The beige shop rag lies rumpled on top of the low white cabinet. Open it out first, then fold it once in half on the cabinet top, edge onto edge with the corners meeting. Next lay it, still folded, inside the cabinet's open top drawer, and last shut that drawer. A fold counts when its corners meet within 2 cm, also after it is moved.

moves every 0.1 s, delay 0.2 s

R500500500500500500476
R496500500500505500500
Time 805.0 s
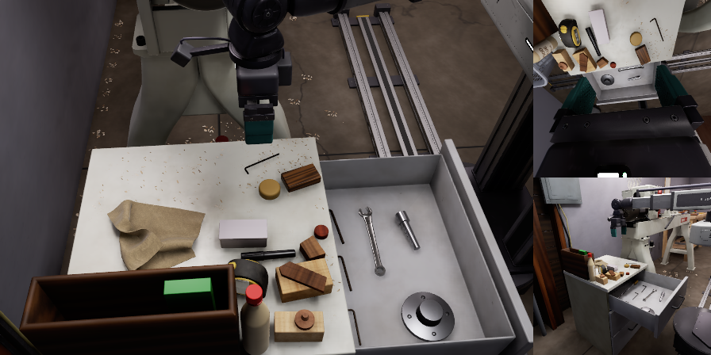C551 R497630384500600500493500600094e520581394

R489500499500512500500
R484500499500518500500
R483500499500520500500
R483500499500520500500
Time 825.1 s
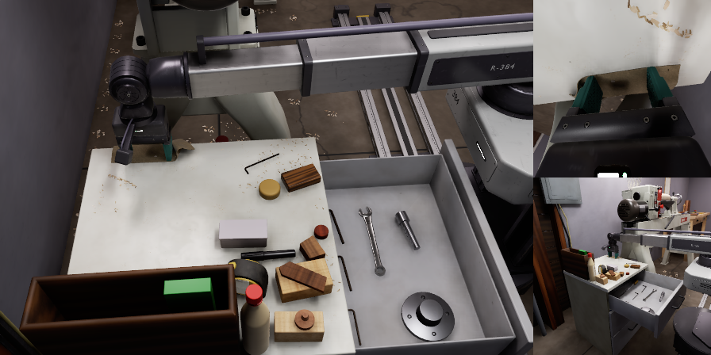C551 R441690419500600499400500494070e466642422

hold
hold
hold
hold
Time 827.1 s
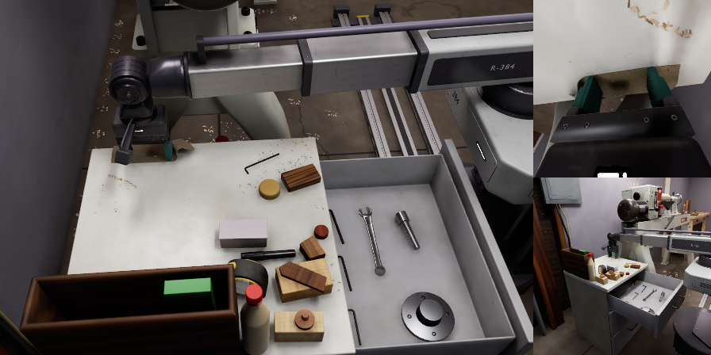C551 R441690419500600499400500494070e466642422

hold
hold
hold
hold
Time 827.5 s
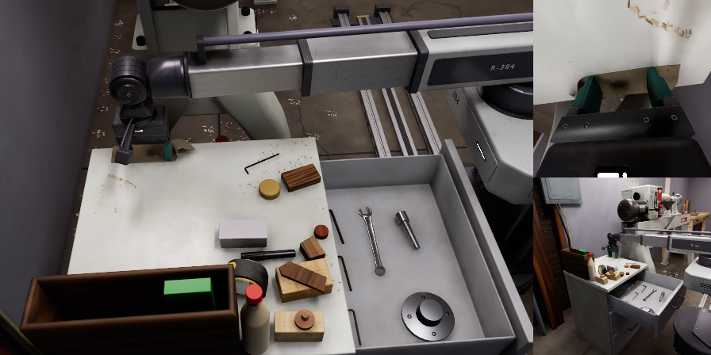C551 R441690419500600499400500494070e466642422

hold
hold
hold
hold
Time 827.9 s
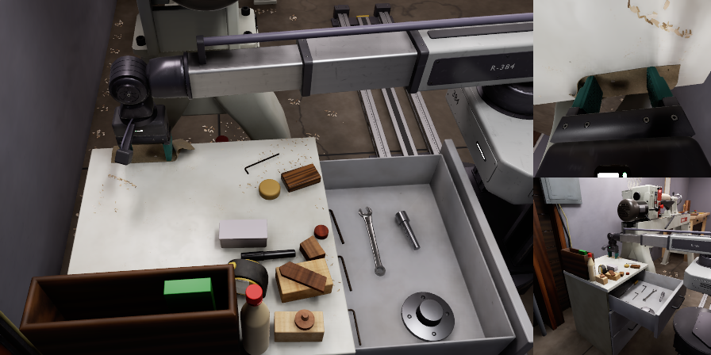C551 R441690419500600499400500494070e466642422

hold
hold
hold
hold
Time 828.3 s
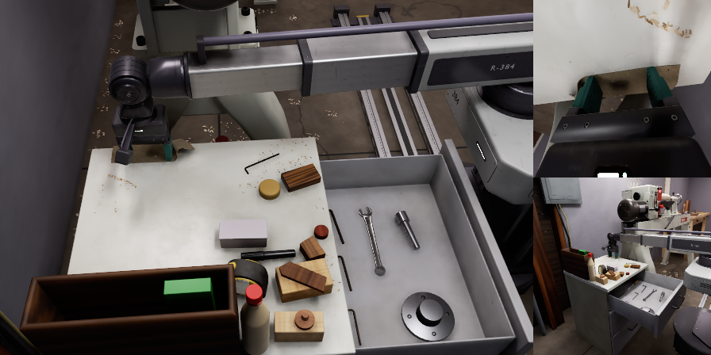C551 R441690419500600499400500494070e466642422

hold
hold
hold
hold
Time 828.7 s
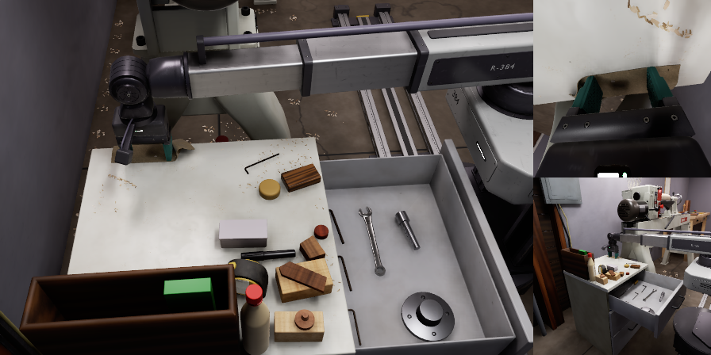C551 R441690419500600499400500494070e466642422

hold
hold
hold
hold
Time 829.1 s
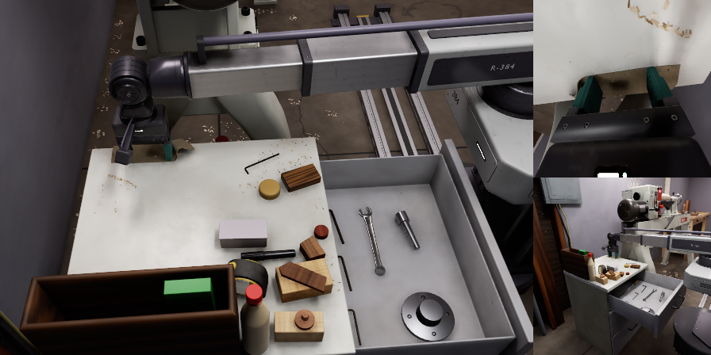C551 R441690419500600499400500494070e466642422

hold
hold
hold
hold
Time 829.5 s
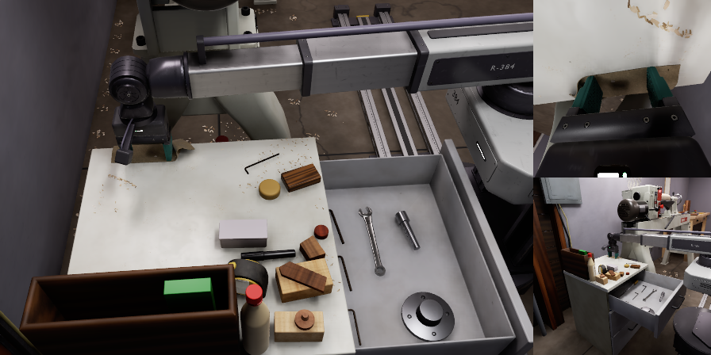C551 R441690419500600499400500494070e466642422

hold
hold
hold
hold
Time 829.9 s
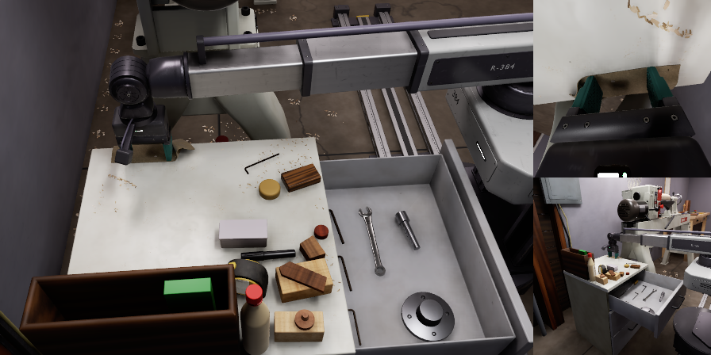C551 R441690419500600499400500494070e466642422

hold
hold
R502501499501492500500
R504501497501484500500
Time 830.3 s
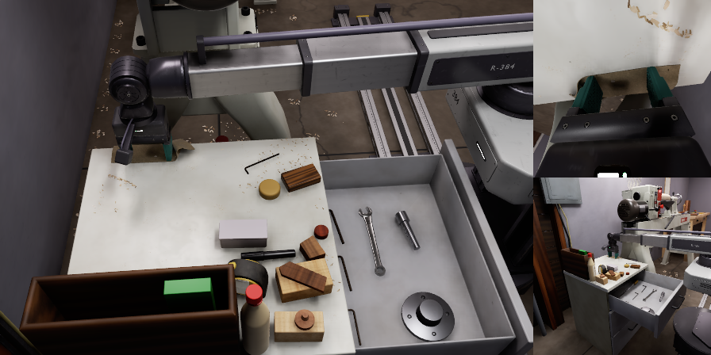C551 R441690419500600499400500494070e466642422

R506501495500479500500
R506501494500478500500
R506501494500479500500
R507501495501479500500
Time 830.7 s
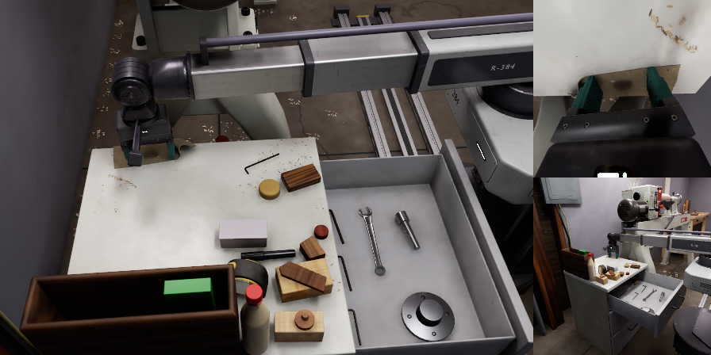C551 R443690418500600500404500474070e467642422

R508501495500479500500
R509501496500479500500
R509501496500479500500
R510501497500478500500
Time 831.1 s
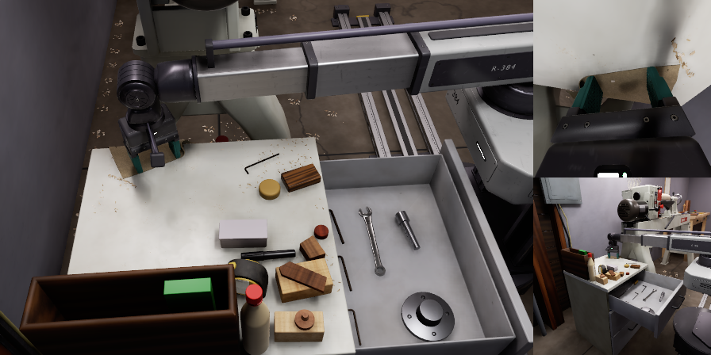C551 R445690416500600500415500448070e469642420

R510501497500478500500
R510501498500479500500
R510501498500479501500
R510501498500479501500
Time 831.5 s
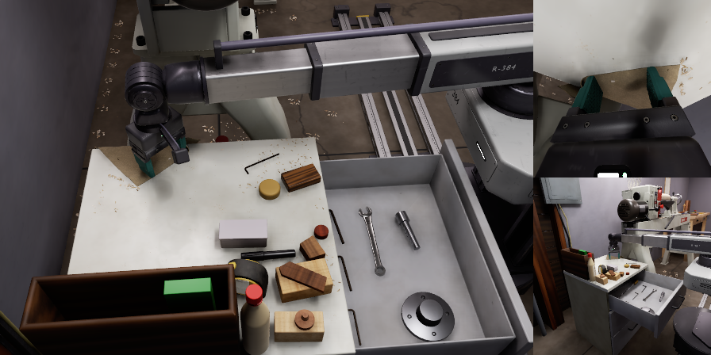C551 R449690415500600500433500426070e473642419

R509501498500479500500
R508501499500480500500
R506501499500487500500
R503501499500494500500
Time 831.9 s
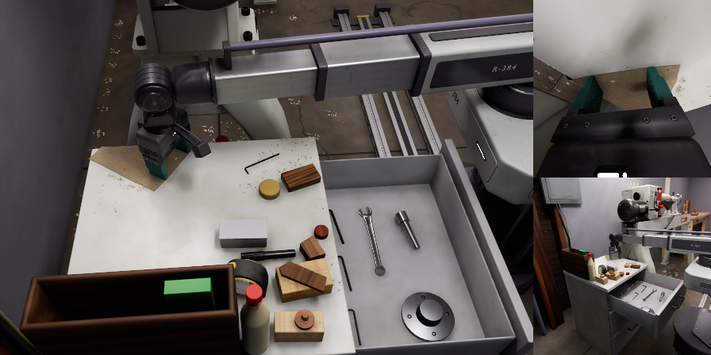C551 R453690414500600500456500410070e477642418

hold
hold
hold
hold
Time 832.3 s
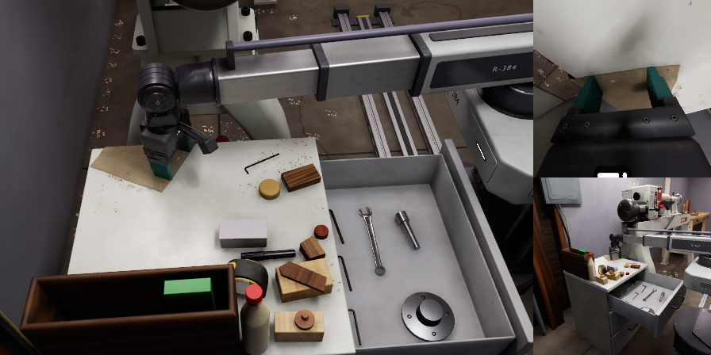C551 R454690414500600500464500407070e478642418

hold
hold
hold
hold
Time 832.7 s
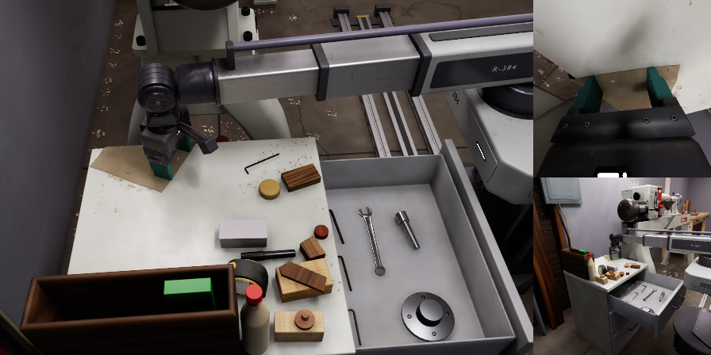C551 R454690414500600500464500407070e478642418

hold
hold
hold
hold
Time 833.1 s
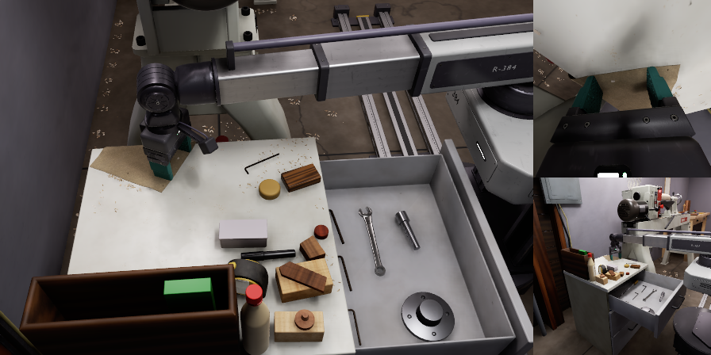C551 R454690414500600500464500407070e478642418

hold
hold
hold
hold
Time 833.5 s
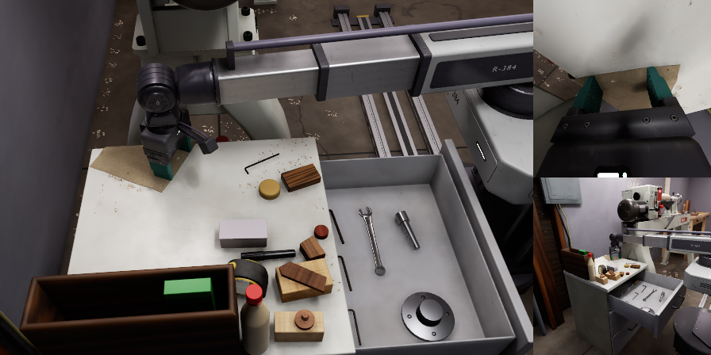C551 R454690414500600500464500407070e478642418

hold
hold
hold
hold
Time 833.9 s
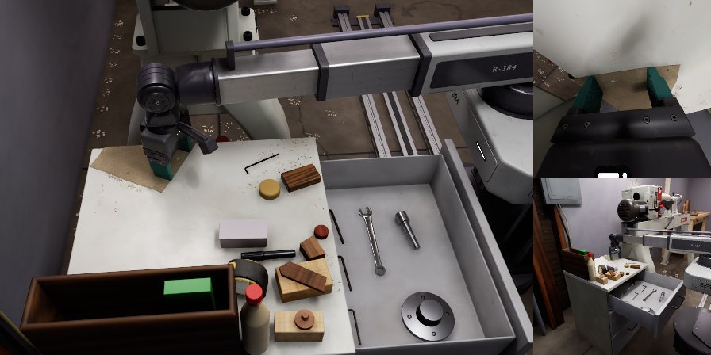C551 R454690414500600500464500407070e478642418

hold
hold
hold
hold
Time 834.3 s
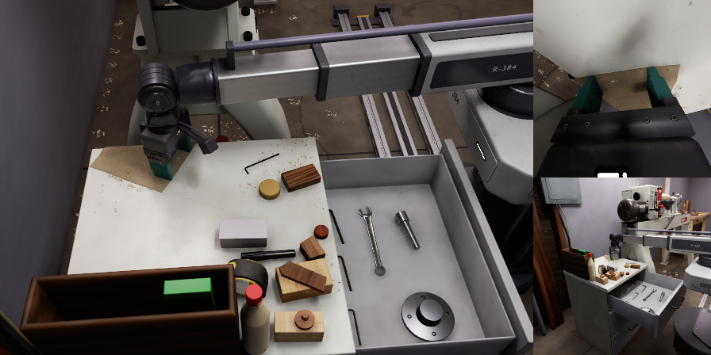C551 R454690414500600500464500407070e478642418

hold
hold
hold
hold
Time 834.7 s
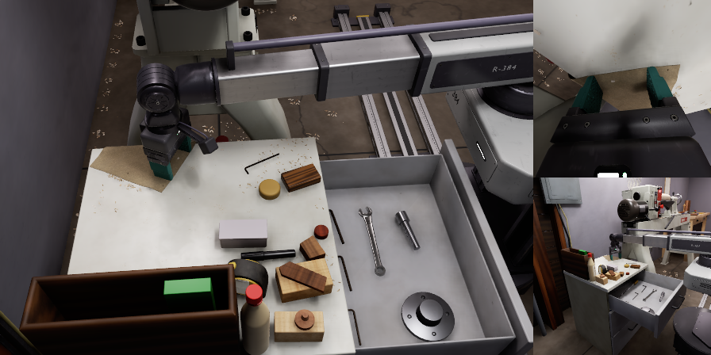C551 R454690414500600500464500407070e478642418

hold
hold
hold
hold
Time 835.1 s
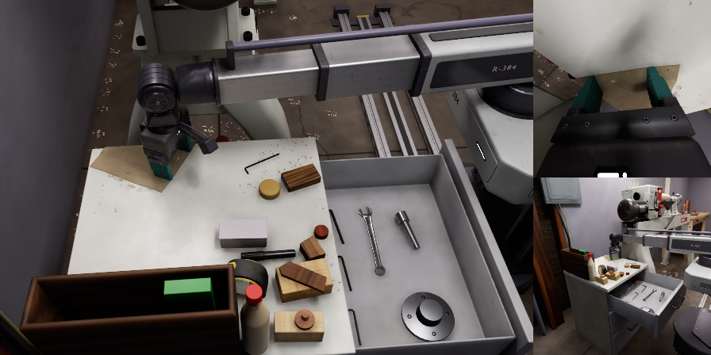C551 R454690414500600500464500407070e478642418

hold
hold
hold
hold
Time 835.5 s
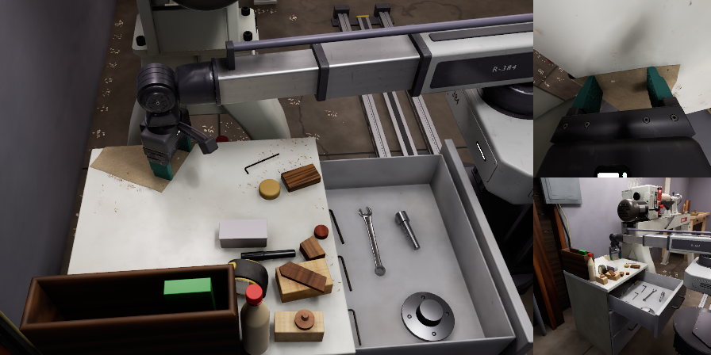C551 R454690414500600500464500407070e478642418

hold
hold
hold
hold
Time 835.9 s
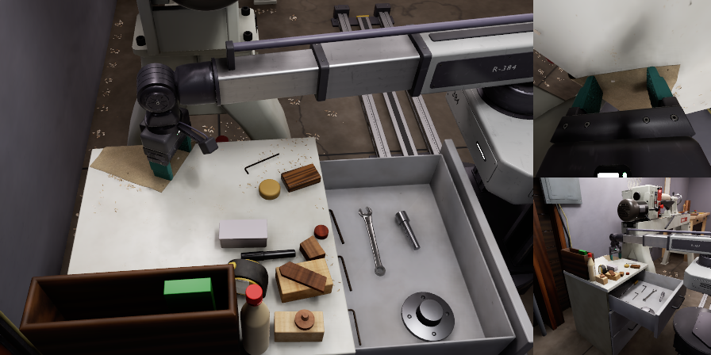C551 R454690414500600500464500407070e478642418

R500501484500504500500
R499501468500509500500
R497501458500513501500
R496501459500515501500
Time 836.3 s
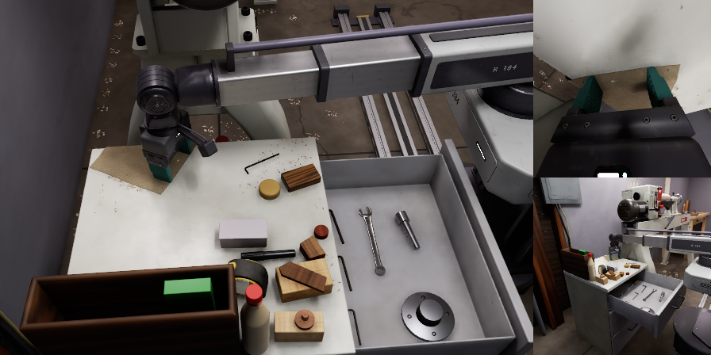C551 R454690411500600500461500408070e478642417

R495501463500517500500
R494501467500519500500
R493501473500520500500
R492501478500520500500
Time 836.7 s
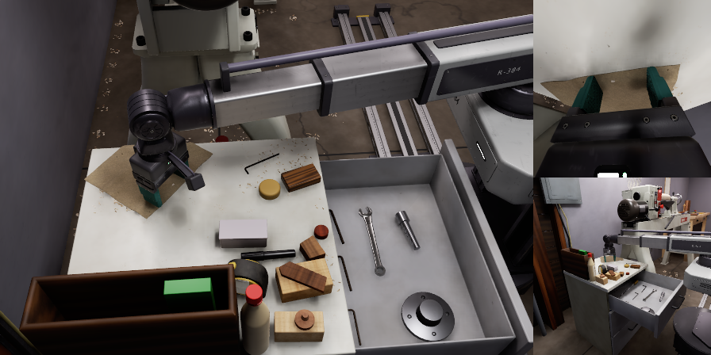C551 R452690396500600500442500418070e477642404

R492501481500519500500
R492501482500520500500
R492501483500520500500
R492501485500520500500
